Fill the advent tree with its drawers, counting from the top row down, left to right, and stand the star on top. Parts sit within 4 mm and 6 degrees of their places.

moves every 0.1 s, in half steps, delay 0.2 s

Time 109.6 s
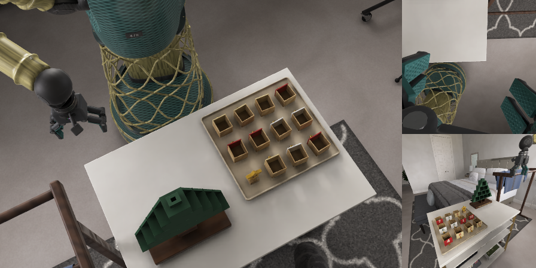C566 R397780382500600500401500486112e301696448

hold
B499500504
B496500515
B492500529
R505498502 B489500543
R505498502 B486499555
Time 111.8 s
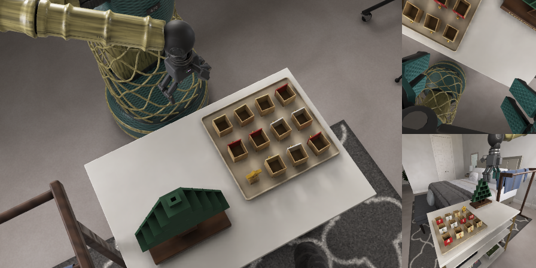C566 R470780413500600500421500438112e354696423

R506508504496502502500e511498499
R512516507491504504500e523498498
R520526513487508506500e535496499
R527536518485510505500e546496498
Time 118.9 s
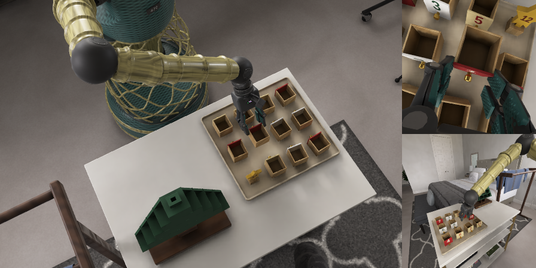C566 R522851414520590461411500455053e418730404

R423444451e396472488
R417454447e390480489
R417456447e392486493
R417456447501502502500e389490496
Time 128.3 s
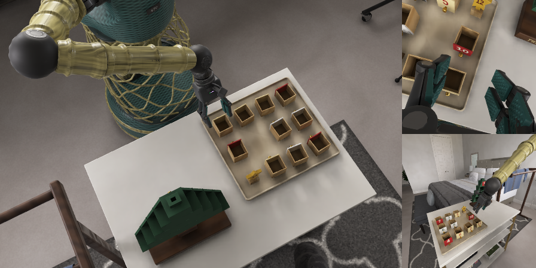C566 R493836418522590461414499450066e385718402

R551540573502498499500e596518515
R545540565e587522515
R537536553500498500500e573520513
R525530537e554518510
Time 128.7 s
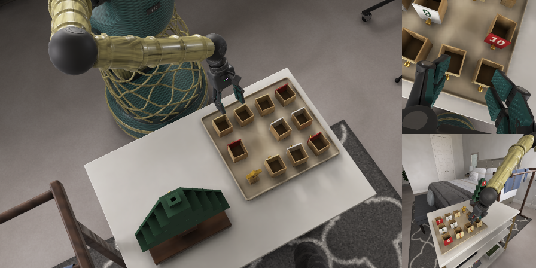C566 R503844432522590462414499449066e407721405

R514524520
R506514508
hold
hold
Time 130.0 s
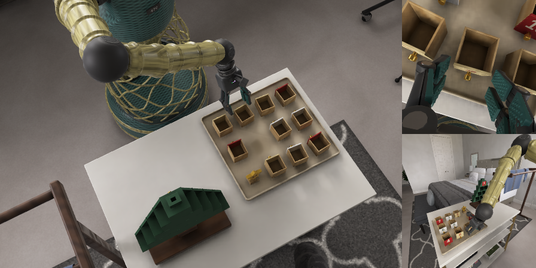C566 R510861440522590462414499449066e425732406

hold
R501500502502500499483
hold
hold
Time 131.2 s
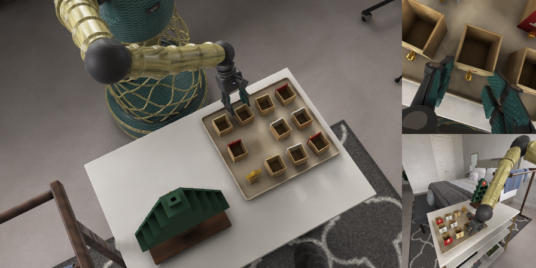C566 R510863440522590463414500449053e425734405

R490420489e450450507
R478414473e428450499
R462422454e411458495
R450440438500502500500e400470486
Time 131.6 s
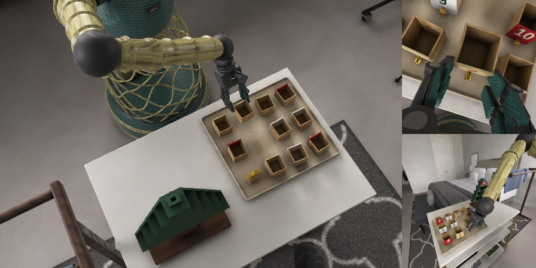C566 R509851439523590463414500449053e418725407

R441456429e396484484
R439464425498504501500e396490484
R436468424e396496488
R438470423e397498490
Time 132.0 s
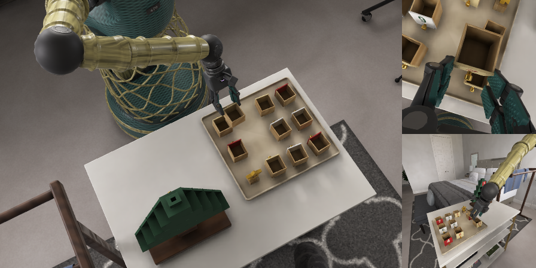C566 R499838426523590463414501449053e397719404

R437470421498504501500e399502493
R438468423e398506496
R436468424500504500500e398508501
R436468424e402510503
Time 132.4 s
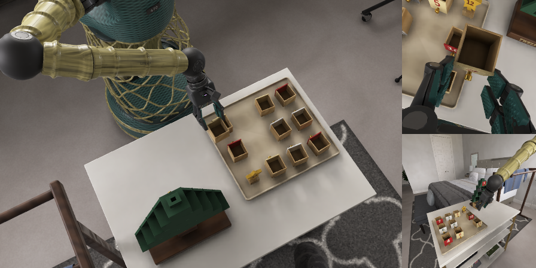C566 R486832412522590462413500450053e373719402

R436468424498502501500e405516506
R438470423498504501500e412520507
R438470423e413522509
R441468424e420520510
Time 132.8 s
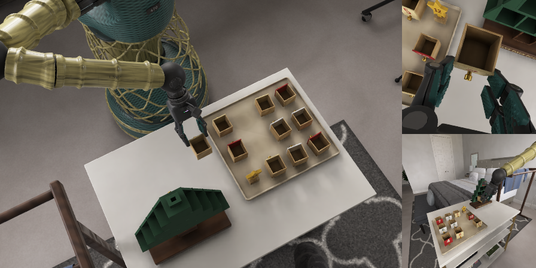C566 R472825395521590462412501452053e351721402

R445470424498504501500e431522509
R457476425e450520507
R471482432e469516504
R490486447e489508501
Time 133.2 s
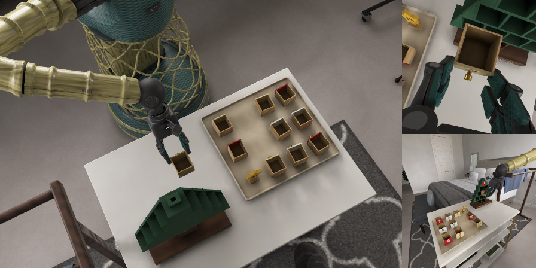C566 R459818378521590461411501454053e333727404

R503492465e507502497
R509496478
R508498485
R505500493
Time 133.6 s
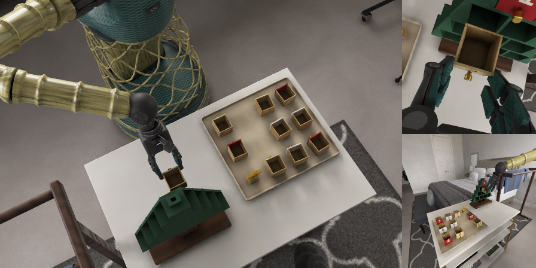C566 R454815364520590461411500455053e329729404

R505498496
hold
hold
hold
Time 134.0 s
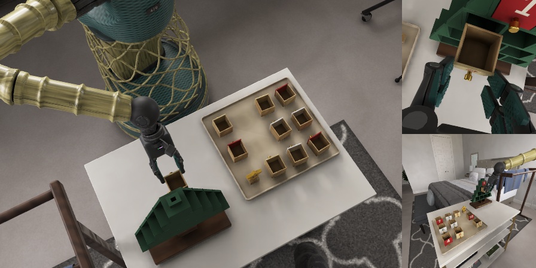C566 R455815361520590460411500455053e331729403

R503500496500498500500
R505502491501496502500
R506502490
R506500490
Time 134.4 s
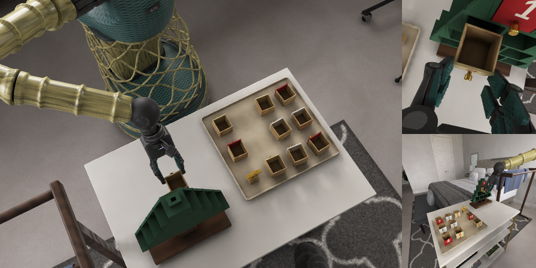C566 R456815360520590461411500454053e331729403

R506498486
R511498481
R516500472
R519500466e519508489
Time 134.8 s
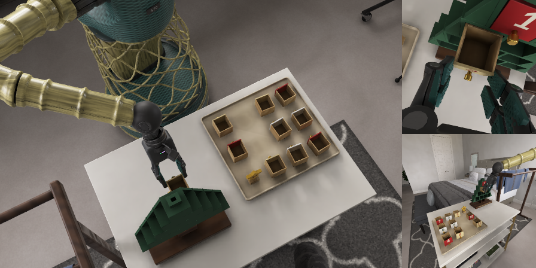C566 R457815357520590461411499454053e333729403

R517500467
R514500473499500498500
R508500485
hold
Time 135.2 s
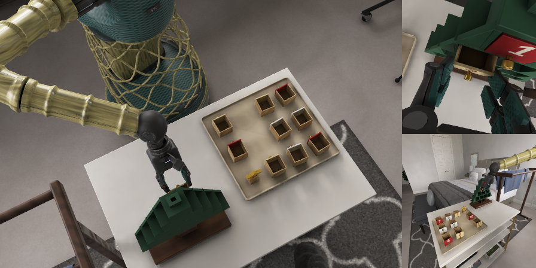C566 R461815350520590462411500453053e337730401

hold
hold
R501498502500500500510
R501498502500500500509
hold
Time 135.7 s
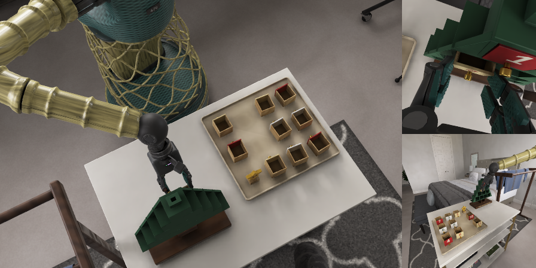C566 R461815349520590461411500454053e338730400

hold
R499500503
R494502516
R489502528
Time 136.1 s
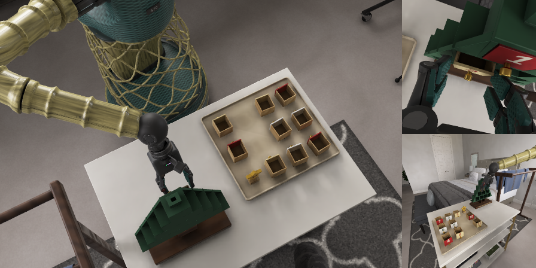C566 R461815349520590461411500454062e338730400

R491498522
R496498511
hold
hold
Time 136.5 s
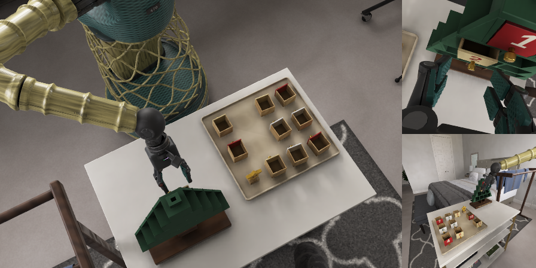C566 R459815353521590461411500453062e336729401

R501498502501500502460
R501498502501500502460
R501500502500500500460
R500500500500500500466
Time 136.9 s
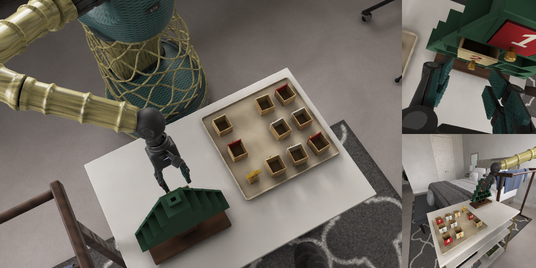C566 R459815353520590461411500453046e336729401

hold
hold
R505498496
R507500488499502498500
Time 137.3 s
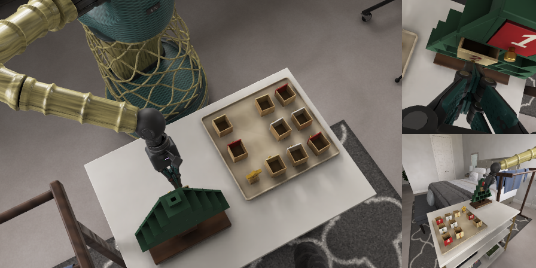C566 R459815353520590462411500454000e336729401

R511500481
R512500479e514506493
R509498482e513506494
R505500491e505502497
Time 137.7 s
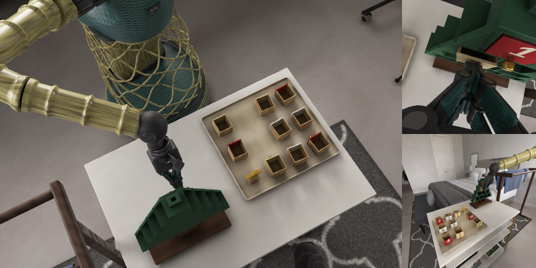C566 R461816351520590461411500454000e338729401

Re502500499
hold
hold
R494500514498502501500
R487500528
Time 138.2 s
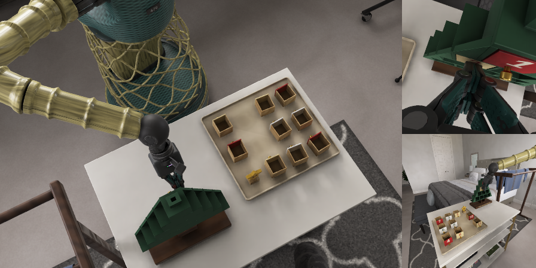C566 R462815348520590461411500454000e339730400

R488500544
R497504553e489498505
R527514556502502499500e523492498
R558524556502502499540e565482491
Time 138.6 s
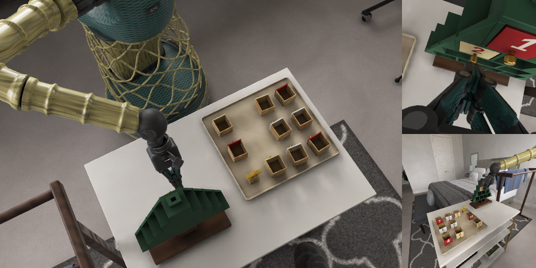C566 R460816354520590460411500455000e337728402

R583528551501502502540e592478489
R591528545500502500540e603484488
R592530542500502500540e606490489
R588530539500502500523e606494493
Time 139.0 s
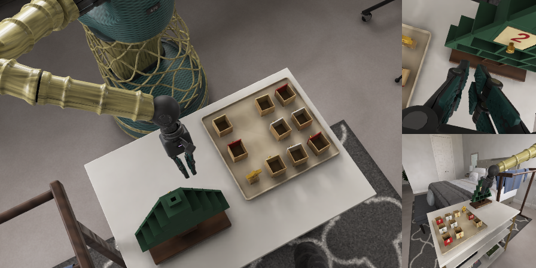C566 R471820365519590460410500456024e349725400

R593530540500502500500e605498496
R593528541500502500500e604502498
R593528540499502498500e604504503
R590530539499502498500e601508507
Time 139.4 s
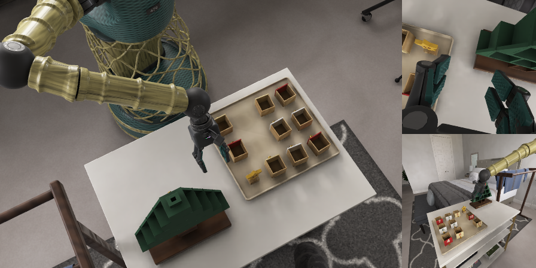C566 R490827374518590460409499458066e372723399

R590528539e599512507
R593528540502502499500e599514512
R591530540e598518515
R592530542499502498500e597524517
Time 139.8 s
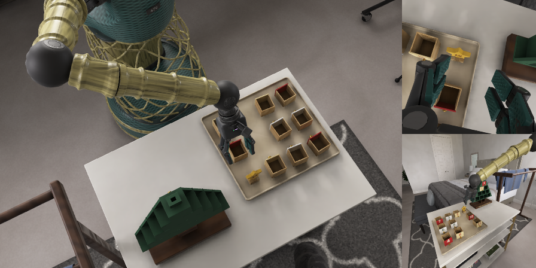C566 R508833381517590459408499460066e396725400

R591528540499502498500e595526521
R591530540e594528523
R590528539499502498500e590532525
R585530537e584534526
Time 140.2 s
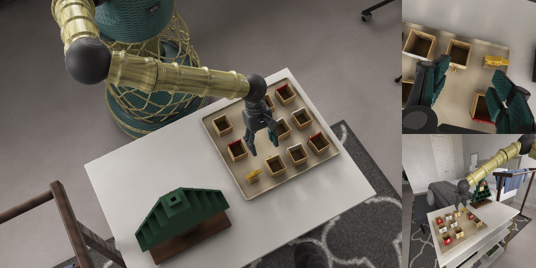C566 R531840391516590460408500462066e417730404

R574530533e574534524
R562528528e561530521
R543524519e543524515
R525520510
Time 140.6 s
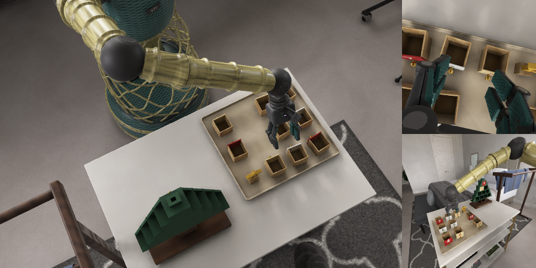C566 R548846398516590459407500463066e436737409

R511512504
R503502501500500500500
hold
hold
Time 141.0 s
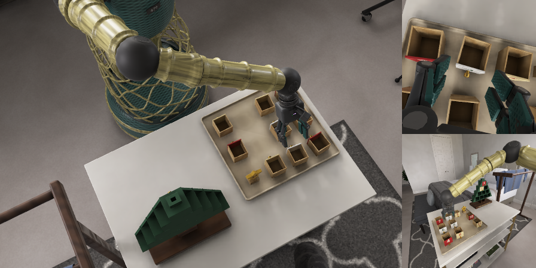C566 R556851402516590459407500463066e443741412

R500512496
R501528493
R502540495
R500544496e508528494
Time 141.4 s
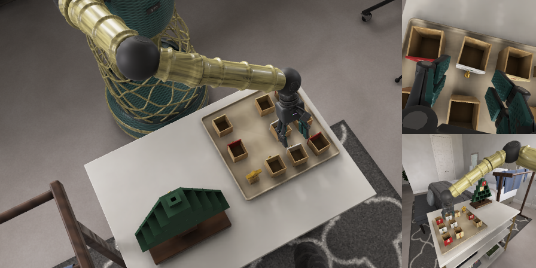C566 R556852401516590459407500463066e443742412

R499540498e505528491
R499530498
R500516500
hold
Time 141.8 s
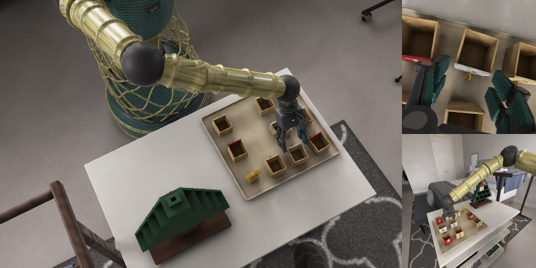C566 R556861400516590459407500463066e445747411

hold
R500498500500500500483
hold
hold
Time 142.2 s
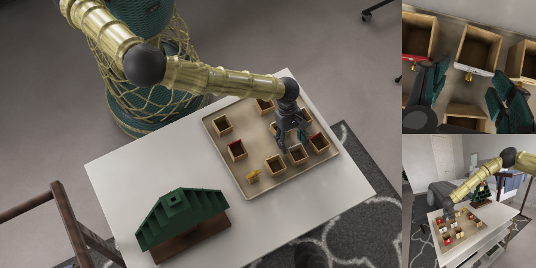C566 R556863400516590459407500463066e446748411

hold
hold
R500500500500500500495
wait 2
R498484501
R498466501
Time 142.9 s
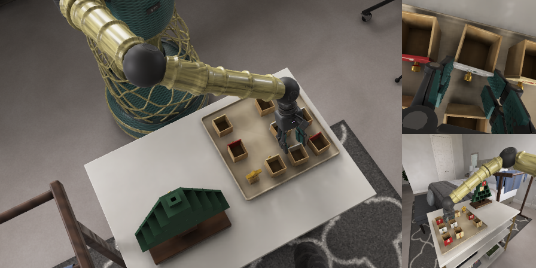C566 R556863400516590459407500463053e446748411

R493436499e475466499
R482416495e460454495
R460416486e441444489
R436426478500498500500e425444483
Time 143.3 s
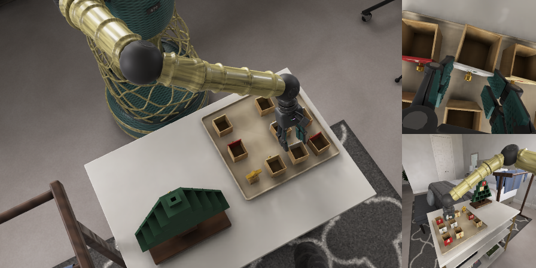C566 R556856400516590459407500463053e443744411

R415448472e413452476
R403466469e404462471
R400476468501498502500e403468474
R399478467501498502500e402472477
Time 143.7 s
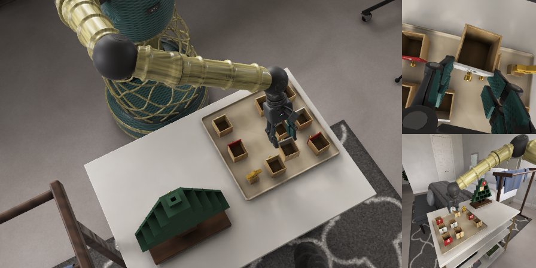C566 R543840396517590459408500462053e427732407

R398476465e398476478
R399476467500498500500e396480482
R399478467e393482485
R399476467501498502500e395486489
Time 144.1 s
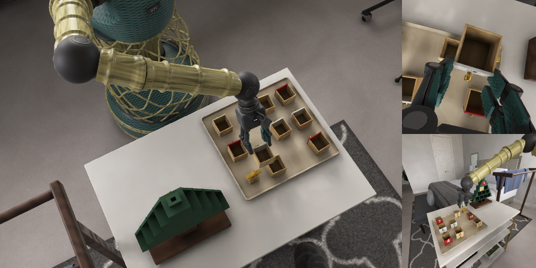C566 R521834389518590460408500460053e406726402

R399476467e392490493
R397476468499498503500e389494496
R399476467e388498499
R400476468500498500500e385504502
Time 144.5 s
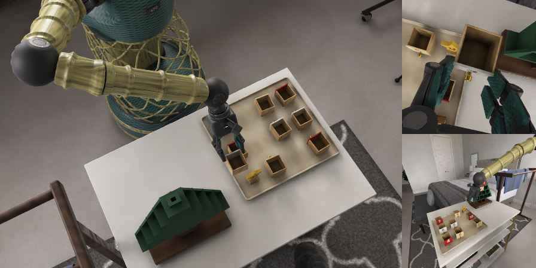C566 R499829382519590460409501459053e381723399

R400476468e385508507
R399476467501498502500e385512511
R401476466499498503500e387518515
R401476466499498503500e386526518
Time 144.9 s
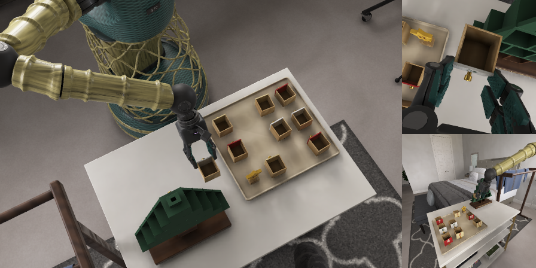C566 R476824375520590460410501457053e356724400

R401476466e388530521
R405476464500498500500e393534523
R415478459e409536522
R434480456e435532516
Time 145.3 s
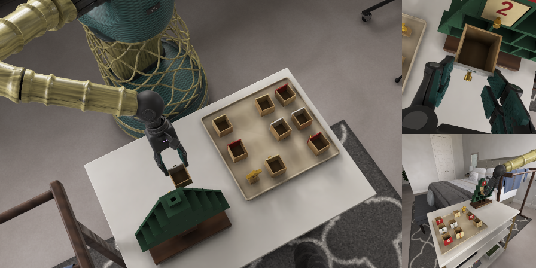C566 R455819367520590461411500455053e330729404

R466488457e470518508
R491492464e499506498
R504498476
R506498486
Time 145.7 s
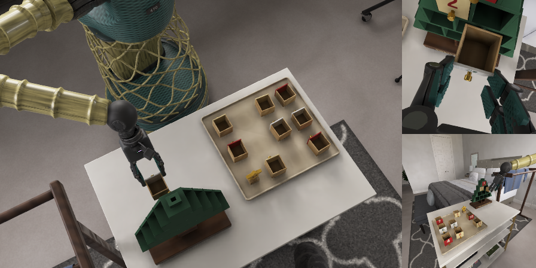C566 R440815358521590461411501454053e315736407

R506498490498500501500
R505498493
hold
hold
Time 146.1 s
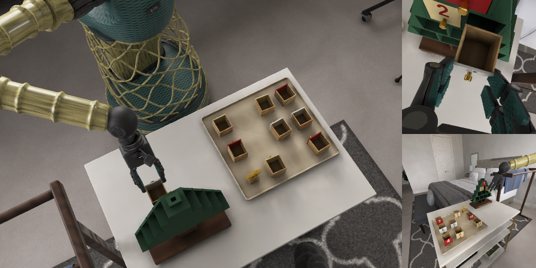C566 R441815354520590461411500455053e317736406

hold
R504498498500498500500
R505498493
R506500490
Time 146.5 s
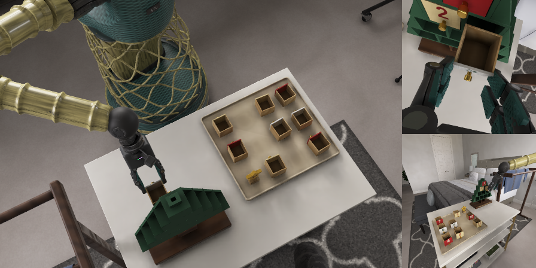C566 R441815354520590460411500455053e317735406

R506500490
R509500487
R511498481
R516498474
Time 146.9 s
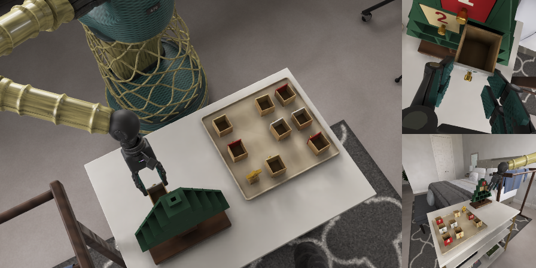C566 R443815352520590461411500454053e319735406

R517500467
R517500467
R514500473e515506490
R508498485e505508493
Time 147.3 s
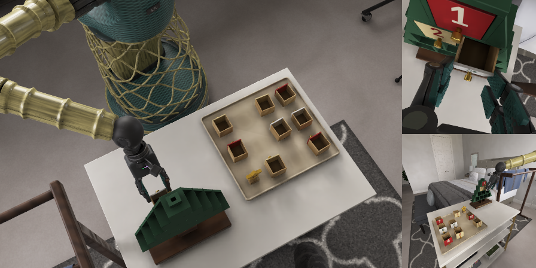C566 R446815346520590461411500454053e323734404

R503500496e501504497
Re498500501
hold
hold
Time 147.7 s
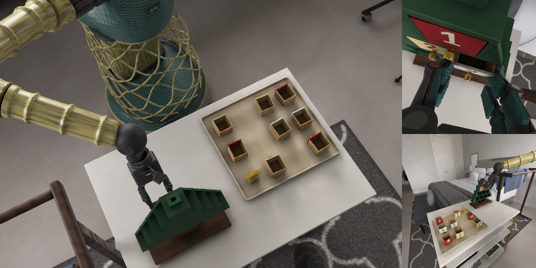C566 R447815342520590461411500454053e326734402

hold
R500500500500500500510
R500498500500500500509
R501498502
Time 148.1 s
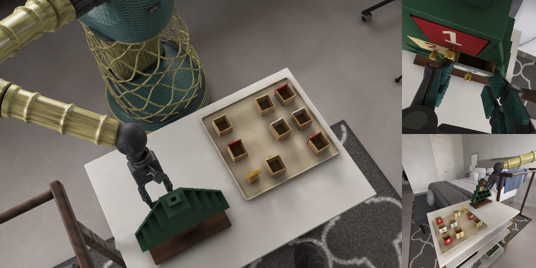C566 R448815342520590461411500454054e326734403

hold
R498500510
R489502523
R486502527
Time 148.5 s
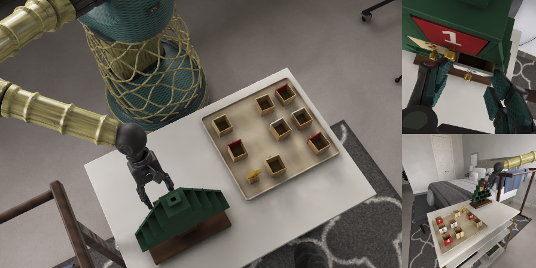C566 R447815342520590461411500454062e326734403

R493500517
hold
R501500502
R499500503500500500460
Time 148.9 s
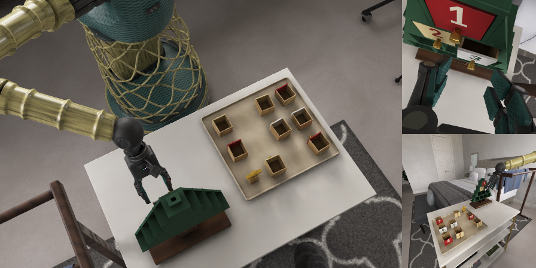C566 R445815346520590461411500454062e323735404

R498498501500500500460
R500498500500500500460
R503500501500500500461
hold
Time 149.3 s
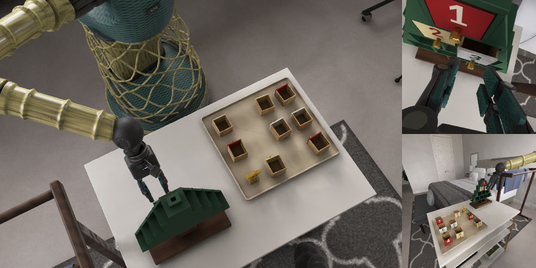C566 R445815346520590461411500454039e323735404

hold
R502498499
R505498491
R511500481
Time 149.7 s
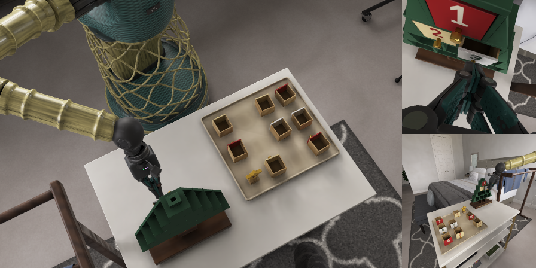C566 R445816346520590461411500454000e323735404

R514500478500502500500
R513500480
R507500488
hold
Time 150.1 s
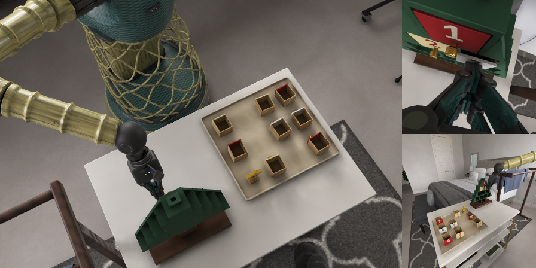C566 R448816342520590461411500455000e326734403

R500498500
hold
R500498504
R494500514
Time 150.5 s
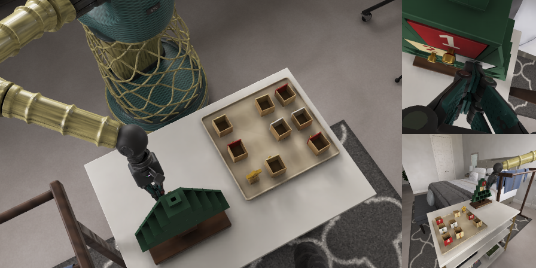C566 R448816341520590461411500455000e327733402

R487500528e480506505
R487502551e475506508
R497504566e480500510
R523510580e511486504
